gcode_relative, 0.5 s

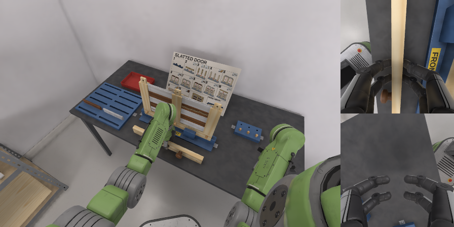R 300 -463 816, -5 -11 -99, -58 82 -6, 25, tips 18 -20 131, 18 20 131, -18 20 130, -18 -20 131. L 518 -53 766, 0 0 -100, 81 -58 -1, 15, tips 18 15 145, 18 -16 146, -18 -16 146, -18 15 146. Base. Head -9 52. Camera 108 -13 1534, 61 -9 -78, -15 -99 0

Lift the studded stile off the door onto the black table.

T1 G91 G1 X0.0 Y0.0 Z0.0 A0.0 B0.0 C0.0 S24.6
T2 G91 G1 X0.0 Y-0.1 Z-0.5 A0.0 B0.0 C0.0 S23.8
T2 M100 (thumb) 0.0 21.5 7.7
T2 M100 (index) 0.5 -31.1 13.5
T2 M100 (middle) 0.5 -31.3 14.1
T2 M100 (ring) 0.5 29.6 12.1
